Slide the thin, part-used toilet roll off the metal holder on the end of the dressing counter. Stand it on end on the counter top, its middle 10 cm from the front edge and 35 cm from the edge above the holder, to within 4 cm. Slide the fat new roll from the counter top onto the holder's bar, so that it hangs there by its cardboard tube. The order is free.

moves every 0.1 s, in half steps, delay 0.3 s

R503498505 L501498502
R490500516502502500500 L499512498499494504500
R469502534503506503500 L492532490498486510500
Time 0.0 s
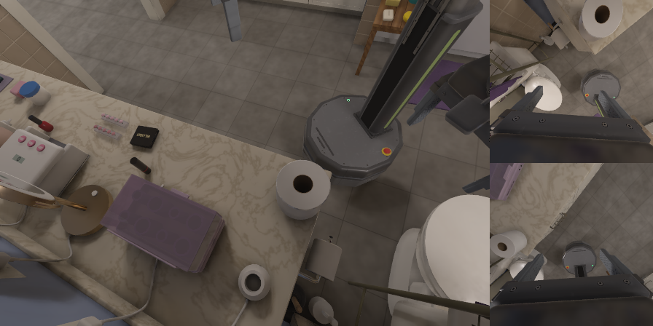C564 R483571360500600500466500594110e529542412 L563586290500600500466500594110e635548293

R448502553505512505500 L484554480496476516500
R437502567504514507500 L478572472493468521500
R442500564505512505500 L474582469492464525500
R457498550505510503500 L475584467492462525500
R476496531503506503500 L478586464492462527500
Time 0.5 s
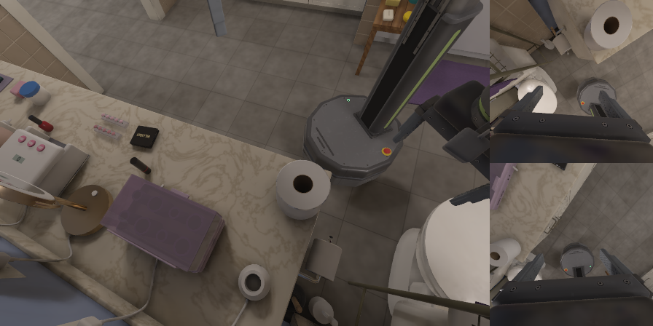C564 R473572370497600504473496596110e523542417 L560598285490599496450498587110e638554298

L478586462492462527500
L480586464492462527500
L477584466490462526500
R501500504 L477582468490464526500
L474576471490466524500
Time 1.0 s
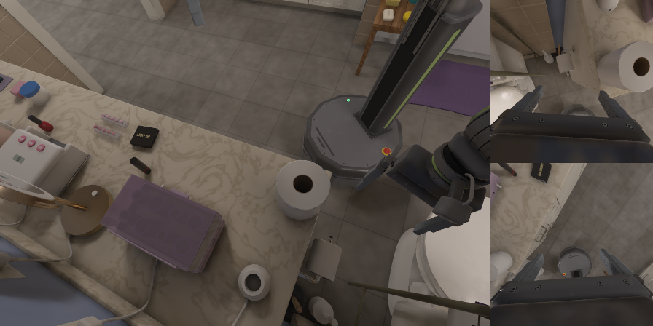C564 R466572376495600506478493597110e519542421 L553622275470594482424488564110e638566310

L474562479491472520500
L478544489494480515500
L487524495496488509500
hold
hold
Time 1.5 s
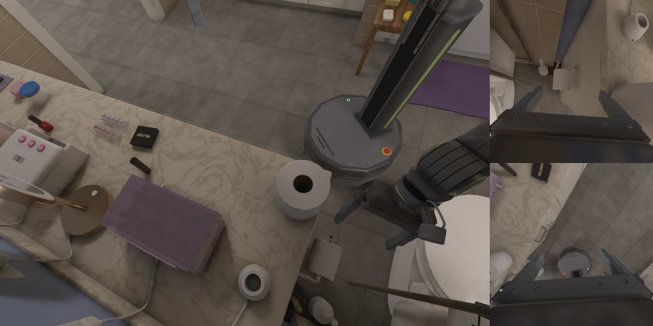C564 R466572377495600506478493597110e519542421 L546642267459585466413475542110e631575321

hold
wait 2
R501498504
R503496507 L501496502
R504496507
L501496502
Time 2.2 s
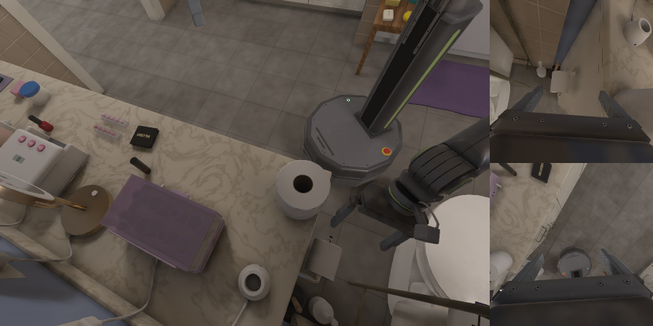C564 R466572377495600506478493597110e519542421 L546643267459584464412474541110e630576322

hold
hold
R501500502
R501506502e496502499 L501504502e494506499
R503514505e496512499 L501514502e494518499
R503526505e496524499 L501526502e494528499
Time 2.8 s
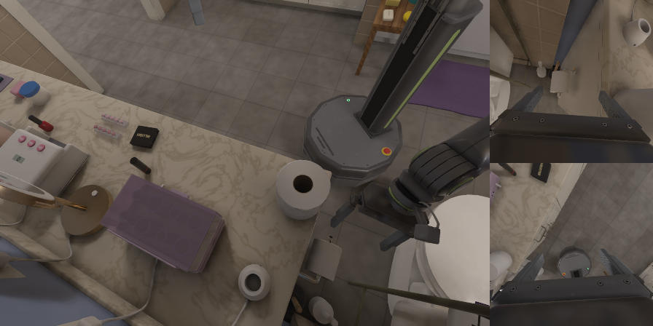C564 R466572377495600506478493597110e519542421 L546643267459584464412474541110e630576322

R501536502e496530499 L501534502e494536499
R501544502e498536500 L501542504e492542500
R501548502e500540500 L500548502e489544502
R503546505e498540500 L501546502e490544500
R503540505e498536500 L501540502e494542499
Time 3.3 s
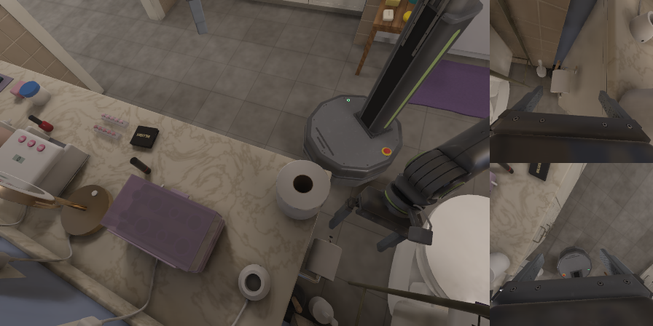C564 R466579377495600506478493597110e520551421 L546650267459584464412474541110e630584322

R501538504e496534499 L501536502e494540499
R501538502e496534499 L501536502e494540499
R501538502e496536499 L501538502e494540499
R501540502e498536500 L501540502e494542499
R501540504e498536500 L501540502e494542499
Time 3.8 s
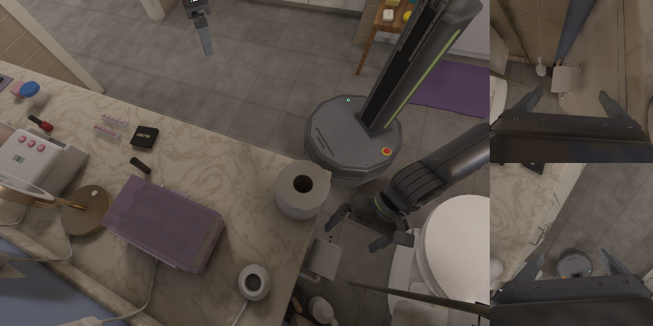C564 R466592377495600506478493597110e520563421 L546663267459584464412474541110e629596322

R503538505e498536500 L501538502e494540499
R503534503e496534499 L501534502e494538499
R501536502e497534497 L501534502e494538499
R501538502e496534499 L501538502e494540499
R501538504e496536499 L500538502e494540499
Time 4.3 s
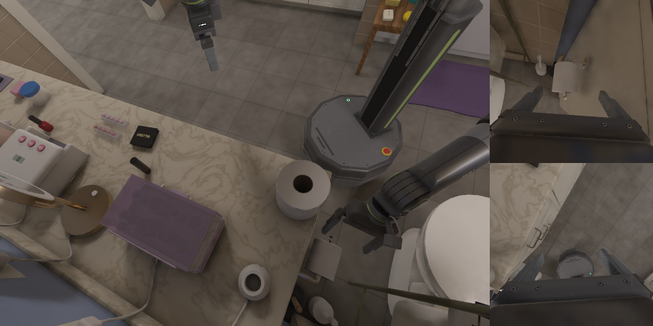C564 R466604377495600506478493597110e520574421 L546674267459584464412474541110e629607322

R501538504e498536500 L500538502e494540499
R501538502e498536500 L502536500e494540499
R503536503e497534497 L501534502e497540497
R503528503e497532497 L501528502e499538496
R501518502e494524499 L501518502e499530496
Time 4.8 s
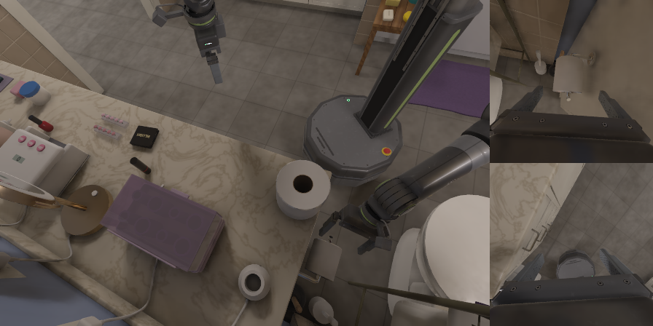C564 R466615377495600506478493597110e520585421 L546686267459584464412474541110e629618322

R501508502 L501506502
hold
hold
hold
L500500502
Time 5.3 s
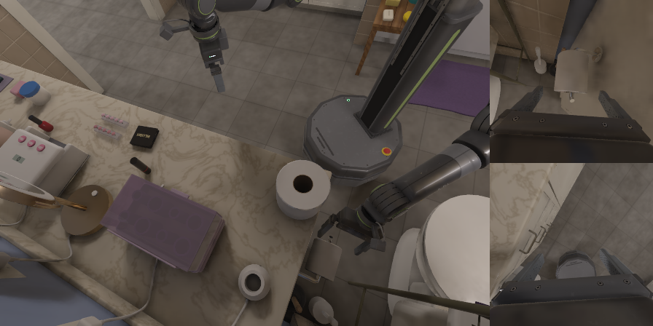C564 R466620377495600506478493597110e519591421 L546691267459584464412474541110e630624322

L500500500500500500497
L493516494
L483536486
L476548482500500502496
L474550479
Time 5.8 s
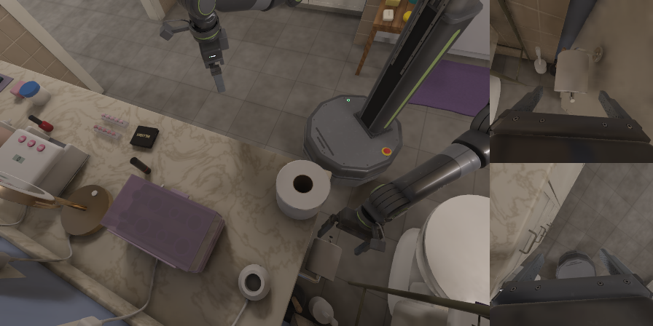C564 R466620377495600506478493597110e519591421 L545693266459584464412474541110e628625322

L476546482500500500497
L479540483
L484532488498500500497
L488526491
L493514494500500500497
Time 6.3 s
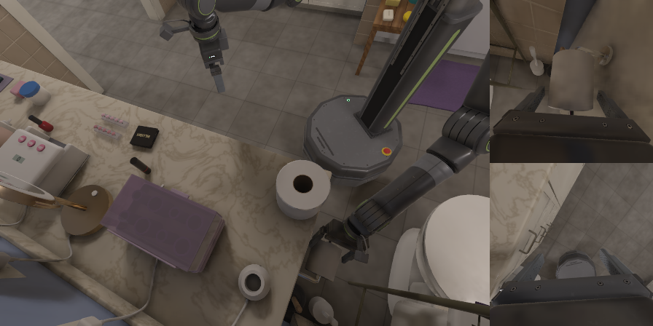C564 R466621377495600506478493597110e519591421 L538707260458584465413474541103e611625320

L498502500
L501498502500500500497
hold
L501496502500500500497
hold
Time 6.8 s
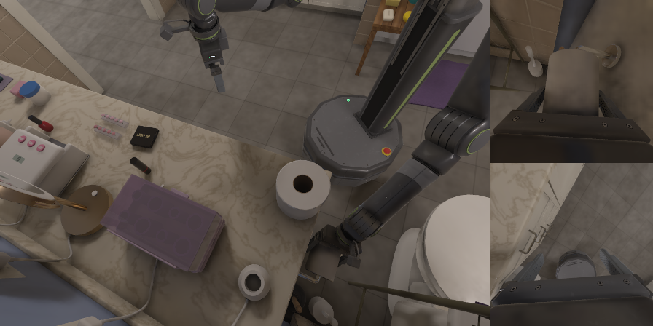C564 R466621377495600506478493597110e519591421 L536711259458584464413474541094e604623320

L501496502500500500497
hold
L501496502500500500497
hold
L501494502
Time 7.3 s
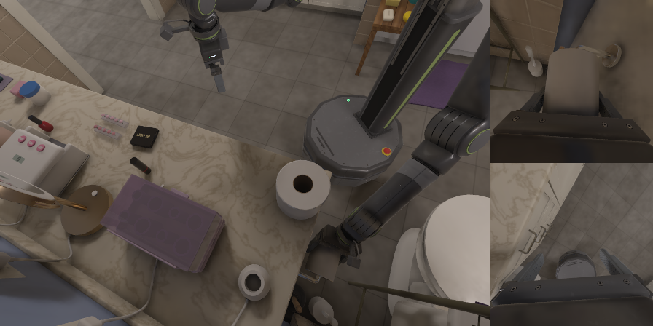C564 R466621377495600506478493597110e519591421 L536711259458584465413474541089e604623319

L503484505498498500497
L504474507
L510476519
L515482530500500500497
L520492544
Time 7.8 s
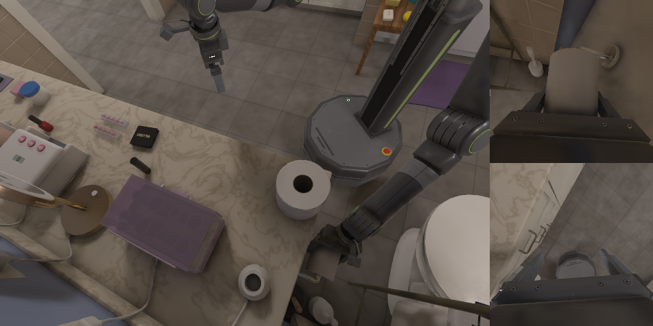C564 R466621377495600506478493597110e519591421 L537708259459584464412474541085e607624320

L524496555
L526498562
L530498565500502502497
L532498565500502502496
L530498565500500500508
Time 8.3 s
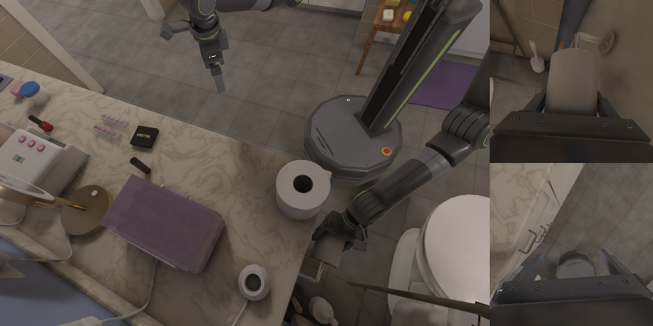C564 R466621377495600506478493597110e519591421 L543706273459584464412474541083e620628328

L525498557500500500508
L521498548
L513498530
L505498512
hold
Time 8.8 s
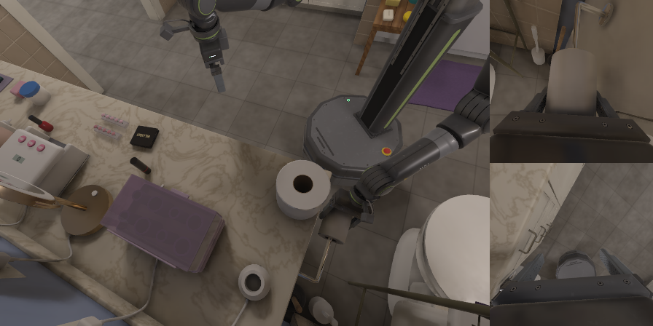C564 R466621377495600506478493597110e519591421 L550706287458583464413474541081e632631339

hold
hold
hold
L514478518506494501500
L529458536516486504500
L533442553523478507500
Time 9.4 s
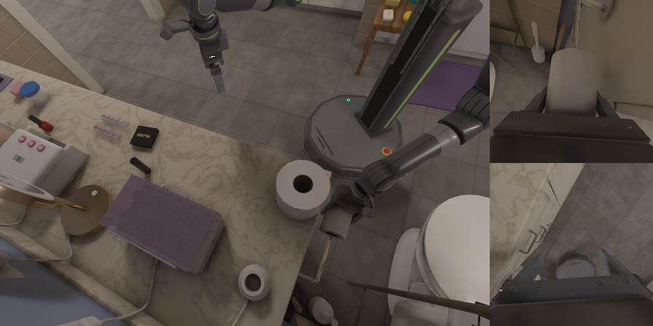C564 R466621377495600506478493597110e519591421 L550707289458584464413474541081e633632340

L529430567531472509500
L517422574537470511500
L504420579538470511500
L493422581537472511500
L483420578537474511500
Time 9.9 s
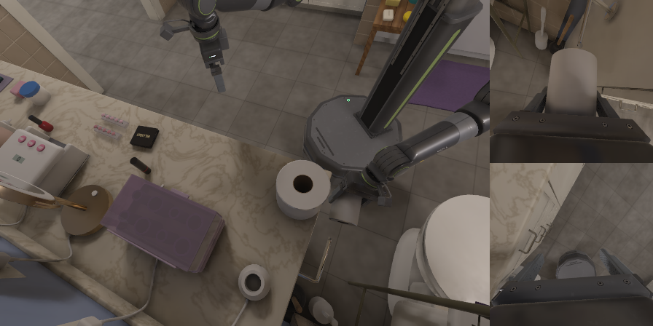C564 R467621377495600506478493597110e519591421 L557692302459588474409463517081e647629344

L474420576538476513500
L463418571536478513500
L450418564534478514500
L443418560533480516500
L436418555533482516500
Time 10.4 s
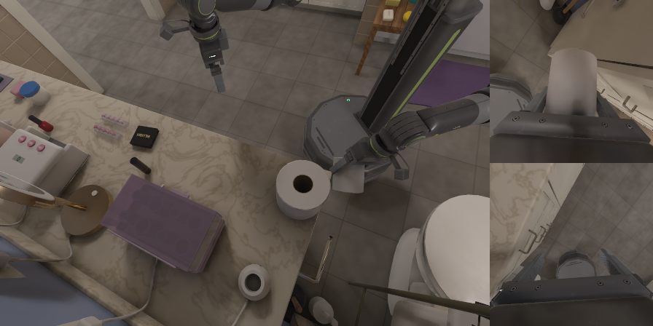C564 R466621377495600506478493597110e519591421 L553671323454588494414454479081e648629347

L433418550531482516500
L428420543531482516500
L425422538529484517500
L419426530527484517500
L414428523527484517500
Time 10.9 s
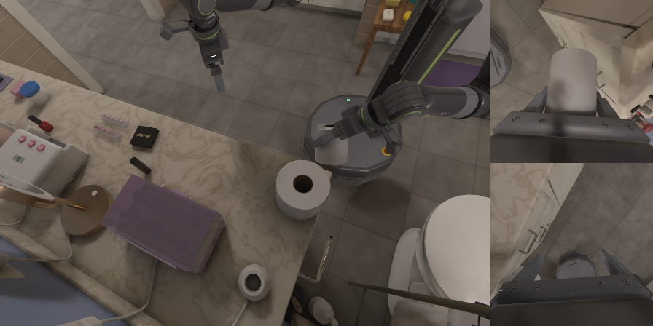C564 R466621377495600506478493597110e519591421 L536648337441580511428454449081e632634347

L411434512527482515500
L407440503525482514500
L403448493524482512500
L403458485522480509500
L401466476520480509500
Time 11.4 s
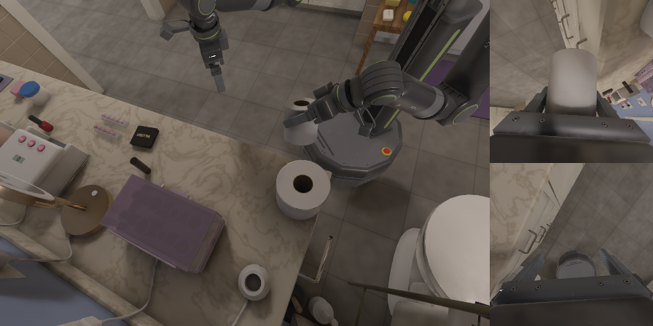C564 R466621377495600506478493597110e519591421 L512629343428566520444461426081e609634345

L400472472521480507500
L401478468519478507500
L399484466519478505500
L400492464519478505500
L402496462518478504500
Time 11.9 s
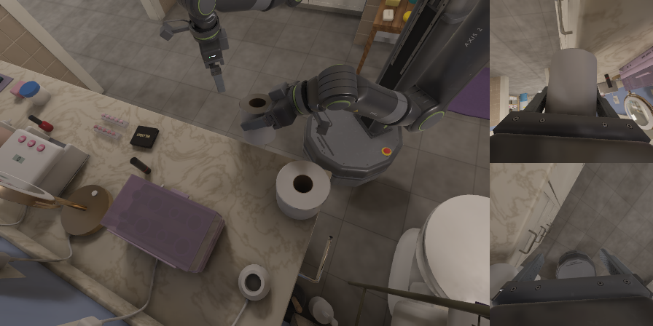C564 R466621377495600506478493597110e520591421 L481619336418555518464477410081e587627339

L404504461516476502500
L406510461516476500500
L420518467514478501500
L439524473512482501500
L470528487506490499500
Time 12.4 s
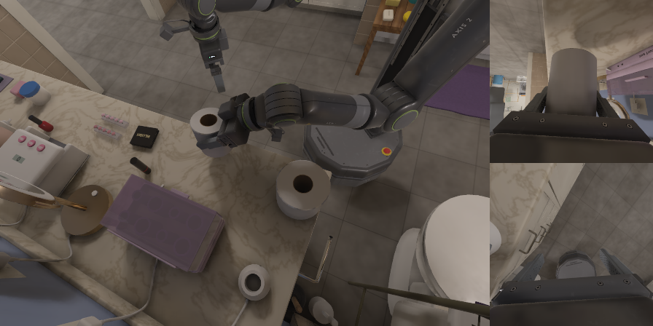C564 R466621377495600506478493597110e520591421 L456619326414551511483493402081e567616336

L495530497
L504528501
L504520501
L503510503
hold
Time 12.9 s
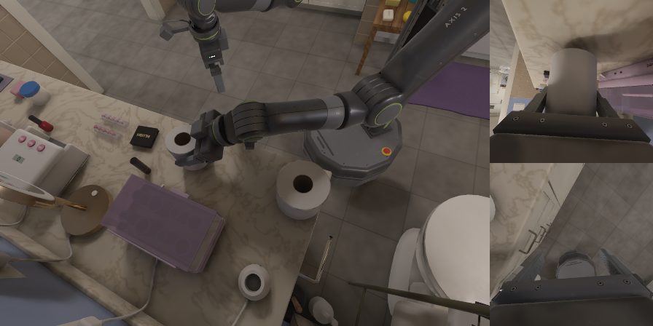C564 R466621377495600506478493597110e520591421 L444626321414550506493500400081e562612336

R501498504
hold
L503498503500500500526
hold
L502498500
hold
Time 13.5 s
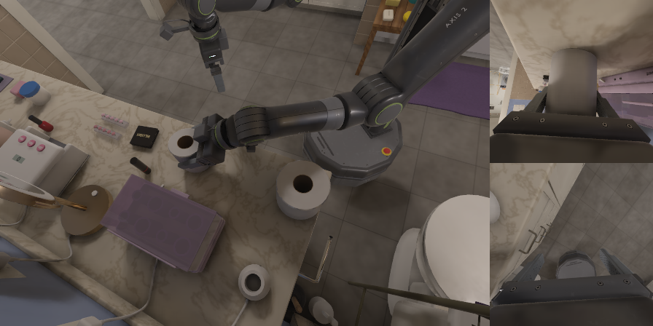C564 R466621377495600506478493597110e520591421 L444628321414550506493500400081e562612337

hold
hold
hold
hold
L505494503
L520480503
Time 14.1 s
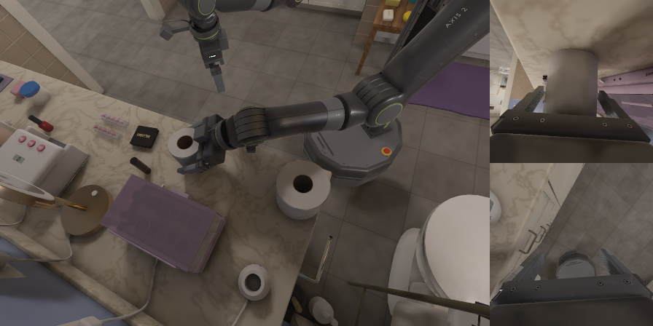C564 R466621377495600506478493597110e520591421 L444628321414550506493500400107e562612337

L539462501
L553450500
L558446499
L548454499
L535466500
L518482500
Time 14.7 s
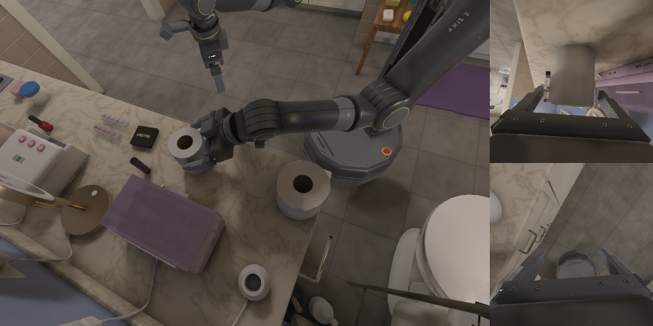C564 R466621377495600506478493597110e520591421 L453620321414550506493500400107e569617334

L506494501
hold
hold
hold
hold
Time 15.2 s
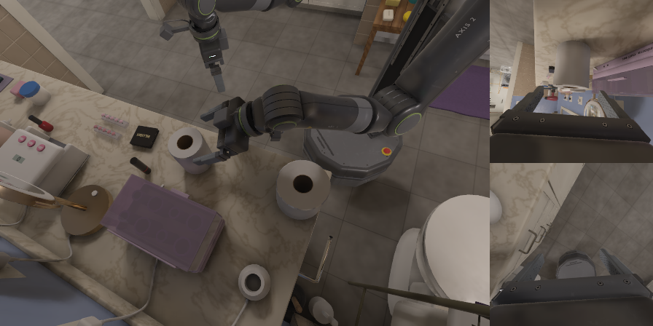C564 R466621377495600506478493597110e520591421 L459614320414550506493500400107e572617332

L503498505
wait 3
R501496502 L501494502
R501486502e496484499 L501486502e496486501
R501474504e496470501 L501474502e496472501
R503462505e496460501 L501462502e496460501
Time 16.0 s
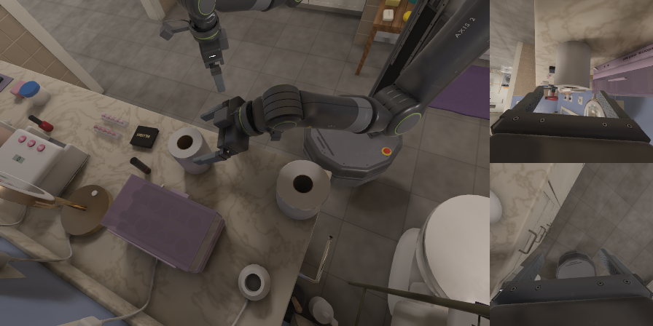C564 R466620377495600506478493597110e520591421 L460614320414550506493500400107e572617332

R503454503e496454499 L503454503e494456499
R503448503e494450499 L501448502e492454498
R501450502e494450499 L501448502e492454498
R501456502e494454501 L501454502e494456501
R501462504e496456501 L501460504e496458501
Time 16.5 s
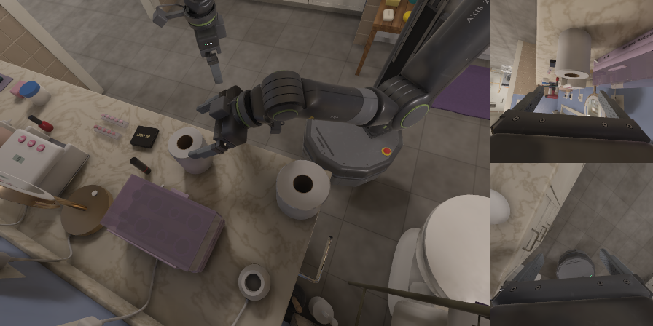C564 R466610377495600506478493597110e519581421 L460603320414550506493500400107e572608332

R503462505e496456501 L501460504e496458501
R503460505e496456501 L501460502e496458501
R503458503e496454499 L501458502e496458501
R501458502e496454499 L501458502e496458501
R501460502e496454499 L501458502e496458501
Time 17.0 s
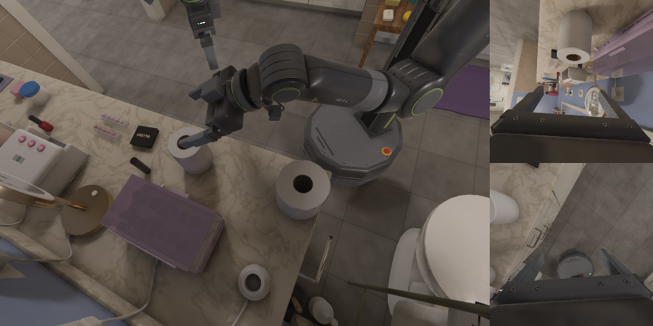C564 R466598377495600506478493597110e519570421 L459592320414550506493500400107e571597332

R501462502e496456501 L503460503e496458501
R503460505e496456501 L503460503e496458501
R503460505e496456501 L501460504e496458501
R503460503e496454499 L501458504e496458501
R501464502e496456499 L501462502e496458501
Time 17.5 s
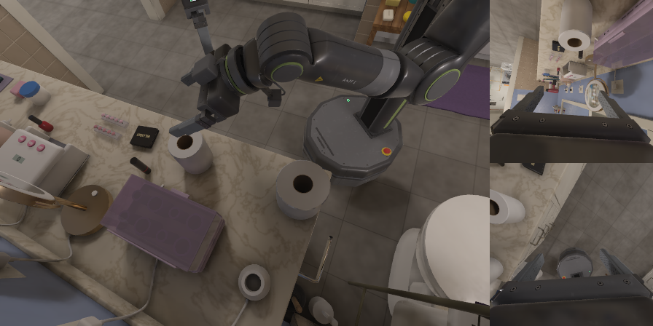C564 R466587377495600506478493597110e519559421 L460581320414550506493500400107e572586332

R501472502e498460501 L501472502e499462504
R503484505e498474501 L501484502e499476504
hold
hold
hold
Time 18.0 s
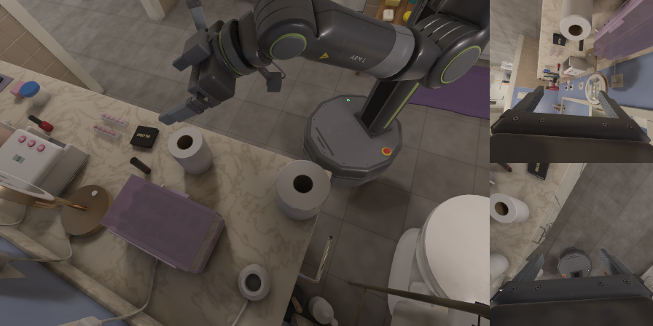C564 R467579377495600506478493597110e520550421 L460573320414550506493500400107e572576332

hold
hold
L526514496496502489460
L551532485491506475460
L569546477487512466460
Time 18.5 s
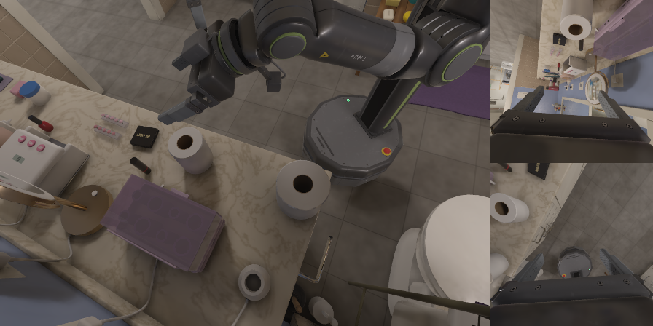C564 R466579377495600506478493597110e520550421 L459573320414550506493500400107e572576332

L583556472487514460500
R501498502 L591560470488514456465
L593558471486514454500
L593556471486514454500
L596556469488514454500
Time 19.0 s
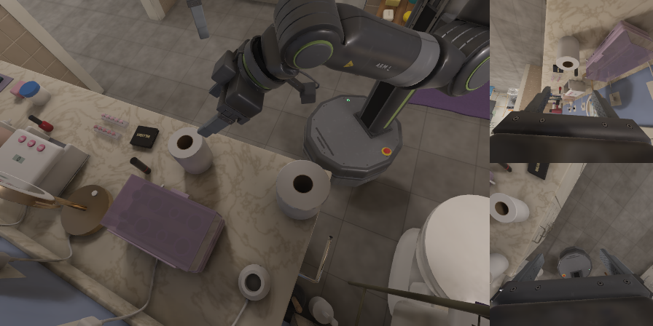C564 R466579377495600506478493597110e520550421 L479587313435576507482494402067e579577325

L598556470488514454500
L596552469488514454500
L593550471490512455500
L587544473493512459500
L566536481495510468500
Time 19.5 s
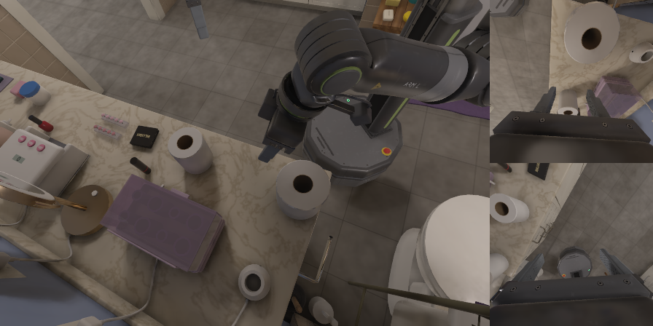C564 R466579377495600506478493597110e520550421 L505603304474597503465494406060e585577320

L542528489497506479500
L521516497
L508504502499500498500
hold
L499496504
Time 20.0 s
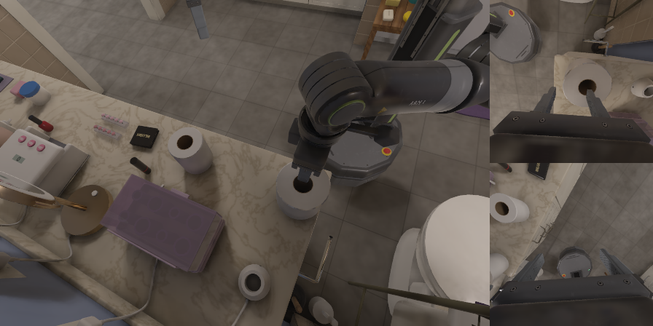C564 R466579377495600506478493597110e520550421 L520612299500600501458500409060e588578320

hold
hold
L501512502500500500497
L503526503
L503532503
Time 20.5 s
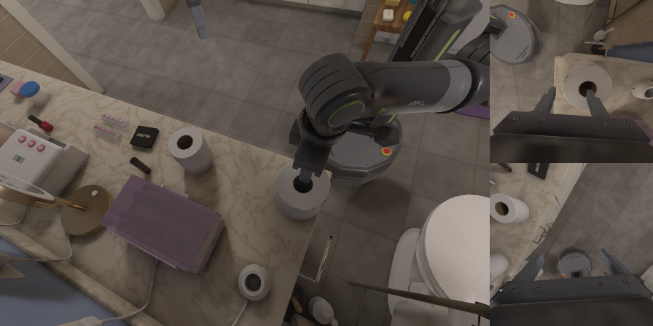C564 R466579377495600506478493597110e520550421 L520612299500600500458500409060e588578320

L501532502
L501532502
L501528502500500500497
L501514502
L501502502498500500497
